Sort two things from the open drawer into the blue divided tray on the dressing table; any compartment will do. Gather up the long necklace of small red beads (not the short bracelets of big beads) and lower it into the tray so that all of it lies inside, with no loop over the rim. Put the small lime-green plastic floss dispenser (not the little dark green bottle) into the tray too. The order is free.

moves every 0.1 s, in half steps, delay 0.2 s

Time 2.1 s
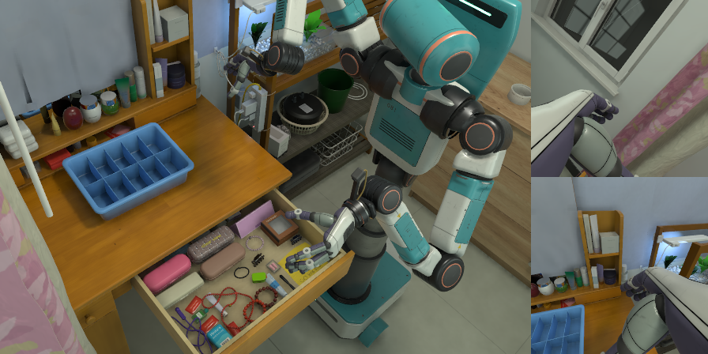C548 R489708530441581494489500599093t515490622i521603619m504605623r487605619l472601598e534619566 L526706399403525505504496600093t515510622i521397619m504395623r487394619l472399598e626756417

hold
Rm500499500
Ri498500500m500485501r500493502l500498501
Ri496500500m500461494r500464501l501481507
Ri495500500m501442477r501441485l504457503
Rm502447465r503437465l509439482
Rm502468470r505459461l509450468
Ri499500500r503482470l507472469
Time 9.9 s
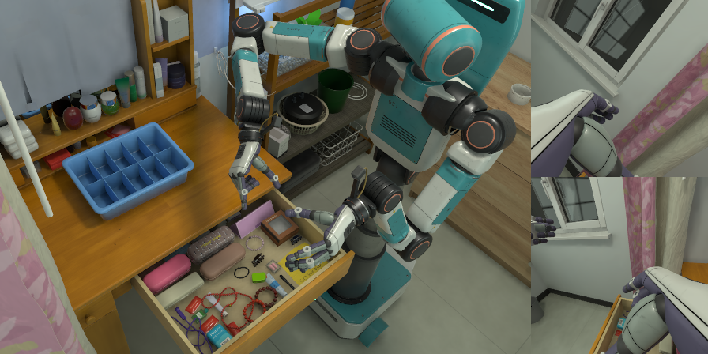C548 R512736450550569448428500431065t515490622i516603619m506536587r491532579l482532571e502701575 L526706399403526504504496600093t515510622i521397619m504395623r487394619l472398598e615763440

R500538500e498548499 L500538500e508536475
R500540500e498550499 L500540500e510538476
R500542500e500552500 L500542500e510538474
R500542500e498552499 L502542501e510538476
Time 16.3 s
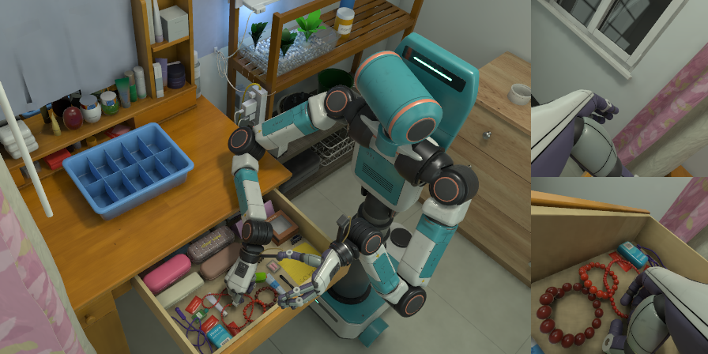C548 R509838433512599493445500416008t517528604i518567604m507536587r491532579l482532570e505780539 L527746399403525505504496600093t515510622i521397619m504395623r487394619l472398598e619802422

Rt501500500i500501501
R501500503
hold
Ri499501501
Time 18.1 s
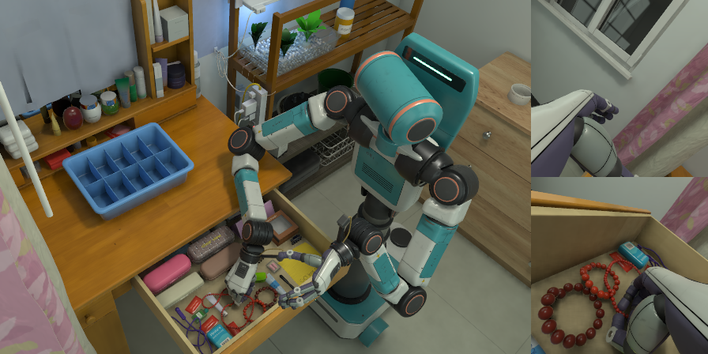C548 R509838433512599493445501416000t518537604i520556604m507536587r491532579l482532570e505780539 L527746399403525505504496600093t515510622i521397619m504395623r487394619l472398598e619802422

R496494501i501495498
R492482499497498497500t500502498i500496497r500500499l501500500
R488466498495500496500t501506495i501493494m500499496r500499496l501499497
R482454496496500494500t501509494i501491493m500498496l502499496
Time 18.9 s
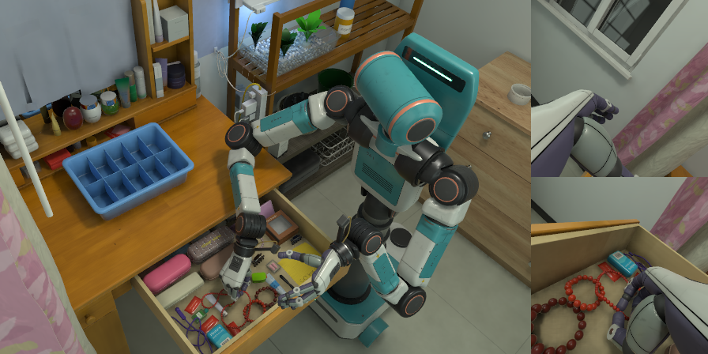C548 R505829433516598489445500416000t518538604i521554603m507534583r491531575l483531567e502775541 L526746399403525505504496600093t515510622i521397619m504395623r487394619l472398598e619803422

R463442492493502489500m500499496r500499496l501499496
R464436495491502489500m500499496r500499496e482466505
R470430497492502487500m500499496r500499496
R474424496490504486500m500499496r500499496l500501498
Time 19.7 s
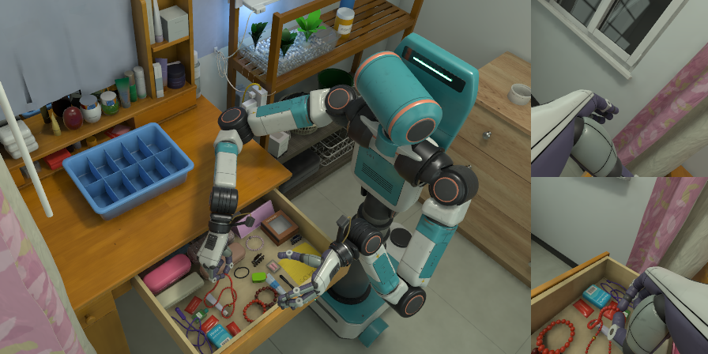C548 R492800430533591475442499419000t518538604i519554604m507532574r492528568l483531559e495763544 L526746399403525505504496600093t515510622i521397619m504395623r487394619l472398598e619803422

R505404504488506484500r500501498e490468511
R506402506488506484500
R506400508490506486500r500501498
R507398511489506488500
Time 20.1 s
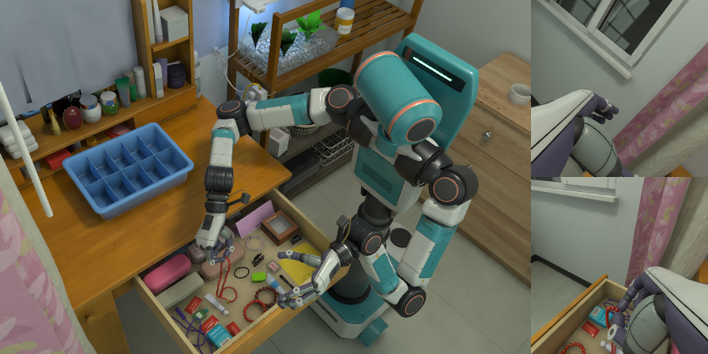C548 R492779430543584466438499421000t518538604i519554604m507533571r492529566l483531558e493757547 L526746399403525505504496600093t515510622i521397619m504395623r487394619l472398598e619803422

R505398512491508489500
R505398512491508489500r499500498 L501500498
R505396512492508491500
R503396516494508494500
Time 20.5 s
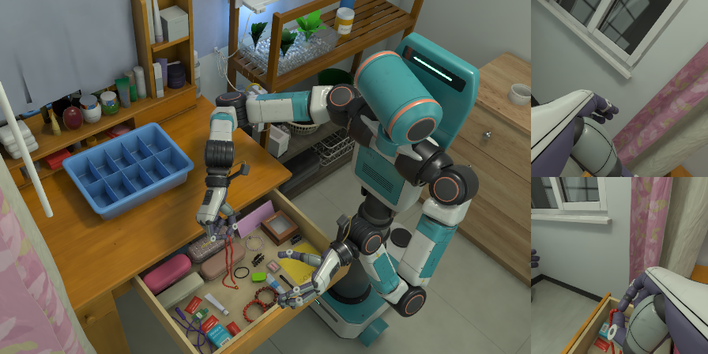C548 R493753433549575456433499426000t518538604i519554604m507533571r492529566l483531558e491749549 L526746399403526505504496600093t515510622i521397619m504395623r487394619l472398598e619803422

R503396518494508494500l500500501e492456499
R502396520494508494500e492454499
R494398525494510494500
R483404534494512494500
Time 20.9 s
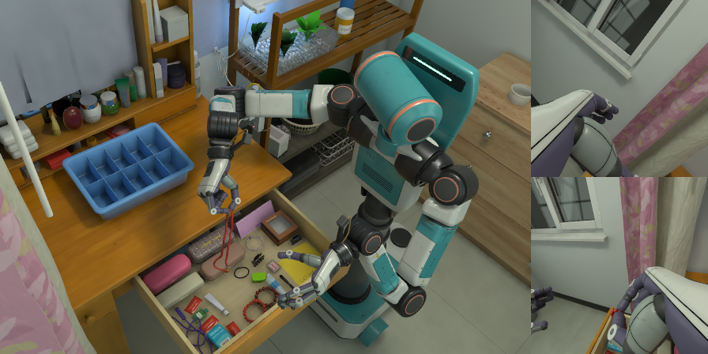C548 R494729436550570448429499430000t518538604i519554604m507533571r492529565l483531558e489739548 L526746399403525505504496600093t515510622i521397619m504395623r487394619l472398598e619803422

R466420548494512494500
R449440559495510496500
R437464566499510497500
R431484570500510500500
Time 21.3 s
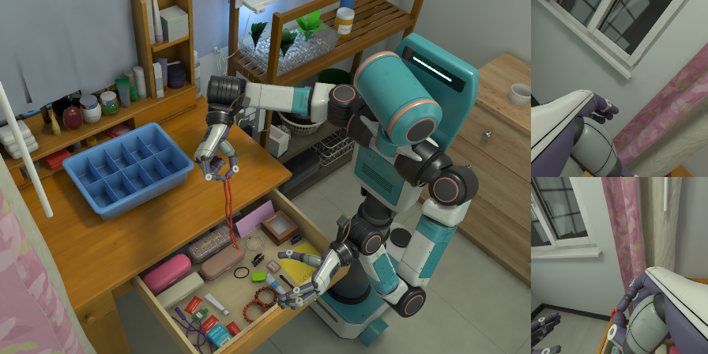C548 R490711442548565442423500436000t518538604i519554604m507533571r492529565l483531558e489734550 L527746399403525505504496600093t515510622i521397619m504395623r487394619l472398598e619803422

R427496569500508500500
R427500569500508500500 L500498500
R428500567500508500500e516496543
R430500568500508500500e515494538
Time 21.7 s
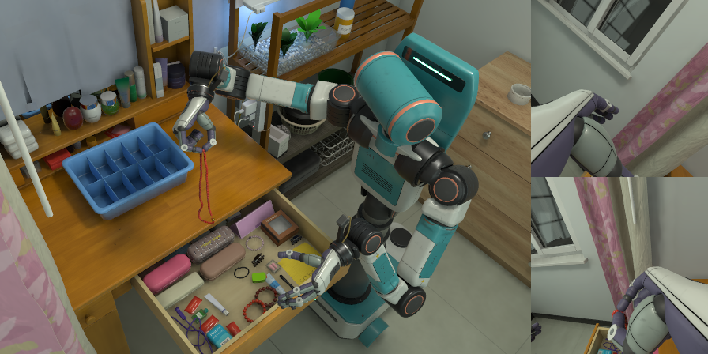C548 R474706458544564438419500442000t518538604i519554604m507533571r492529565l483531558e491732560 L526746399403525505504496600093t515510622i521397619m504395623r487394619l472398598e619803422

R430500568500508500500e513496531
R431502566500508500500
R431500564500508500500
R433500565500510500500
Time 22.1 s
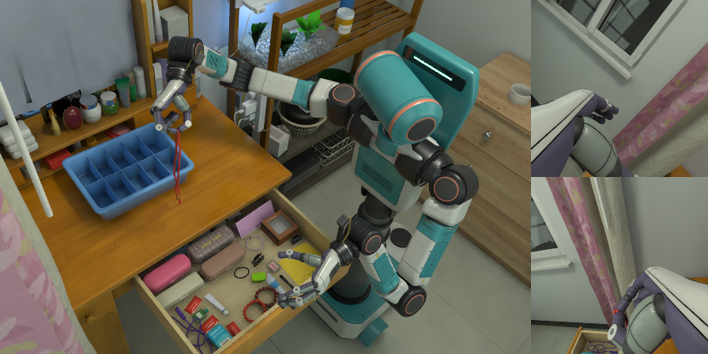C548 R456707475540564435415500447000t518538604i519554604m507533571r492529565l483531558e495731569 L526746399403526505504496600093t515510622i521397619m504395623r487394619l472398598e619802422

R433500565500510500500
R434500563502508501500
R436500561501508503500
R438500562499508502500i501494496r500500498
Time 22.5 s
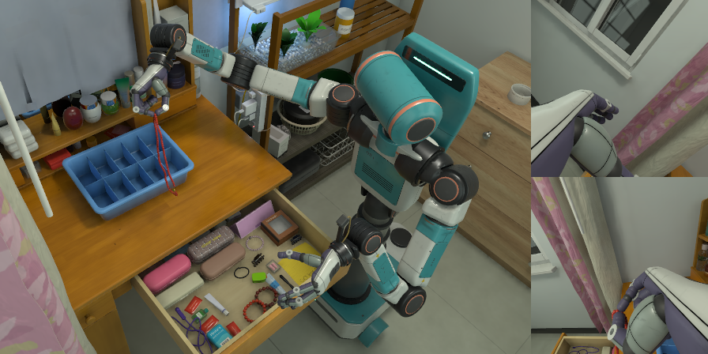C548 R442707487536564432412500453000t518538604i519554604m507533571r492529565l483531558e496730571 L526746399403526505504496600093t515510622i521397619m504395623r487394619l472398598e619802422

R442500557500506500500t501506496l501500500
R449500547500506500500t500505497m500500499
R463500536502506501500t501506497
R477498526t500505497r500500498
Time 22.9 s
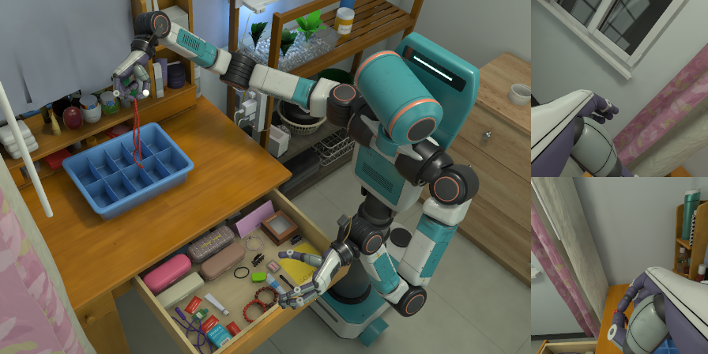C548 R428707501533564430410500457000t518538604i519554603m507533571r492529565l483531558e494728568 L527746399403526505504496600093t515510622i521397619m504395623r487394619l472398598e619802422

R485498514500502500500
hold
Rm500500501
hold
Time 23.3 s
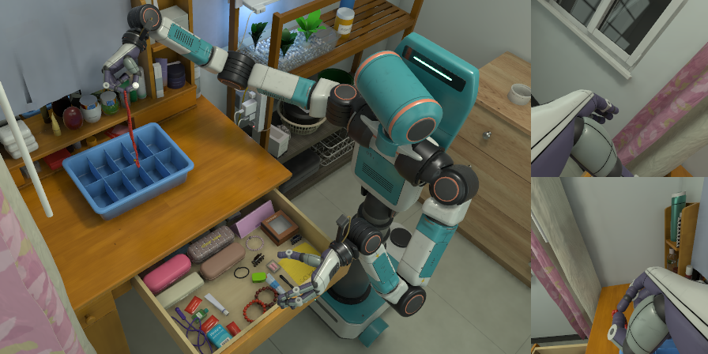C548 R422708507531564430409500459000t518538604i519554603m507533570r492529565l483531557e493726566 L526746399403526505504496600093t515510622i521397619m504395623r487394619l472398598e619802422

L503500499
hold
Rl501500501
R505498497
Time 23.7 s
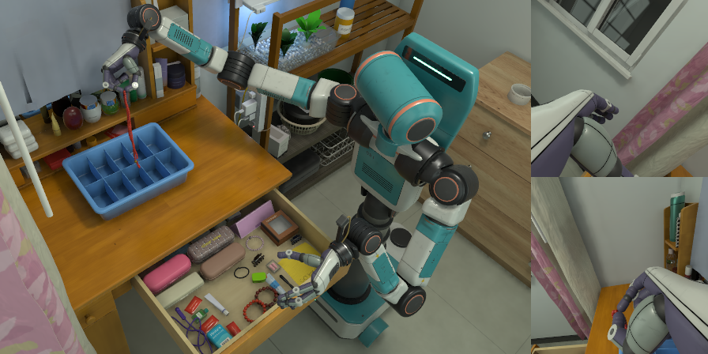C548 R421708507531564430408500460000t518538604i519554603m507533571r492529565l483531557e493726566 L526746399403526505504496600093t515510622i521397619m504395623r487394619l472398598e619802422

hold
hold
R502498501
hold
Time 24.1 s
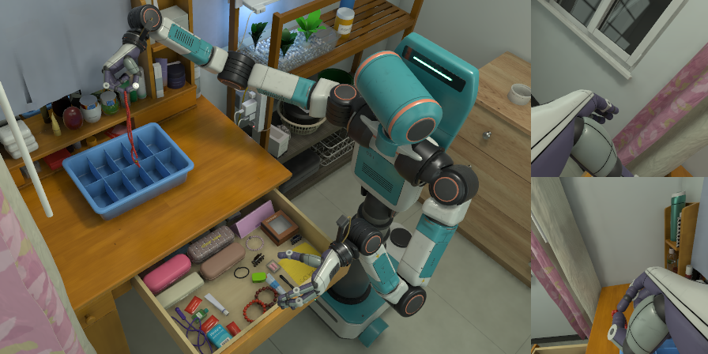C548 R422708506531564430408500460000t518538604i519554603m507533571r492529565l483531557e493726566 L526746399403525505504496600093t515510622i521397619m504395623r487394619l472398598e619802422

hold
hold
hold
R499500497 L501500498
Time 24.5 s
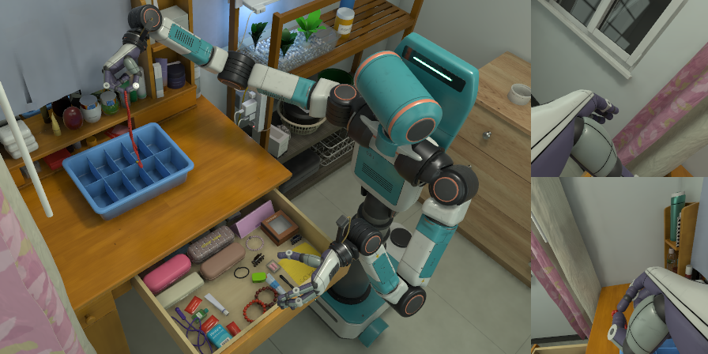C548 R422707507531564430408500460000t518538604i519554603m507533571r492529565l483531557e494726566 L526746399403526505504496600093t515510622i521397619m504395623r487394619l472398598e619802422

hold
R501498498
R503502499
R499514502
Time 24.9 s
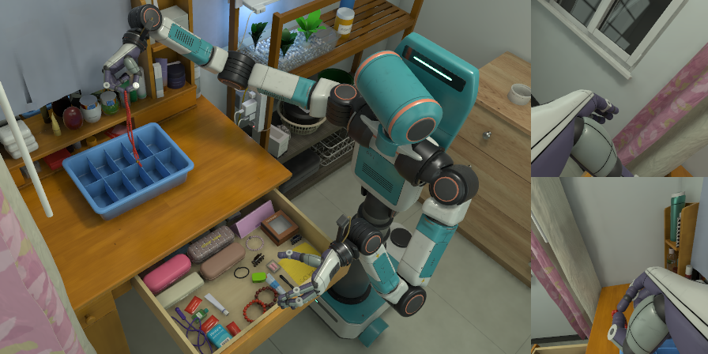C548 R422707506531564430409500460000t518538604i519554603m507533571r492529565l483531557e494726566 L526746399403525505504496600093t515510622i521397619m504395623r487394619l472398598e619802422

R498528506502502501500e508508521
R499540504
R501546503
R500552500502500501500 L500498500
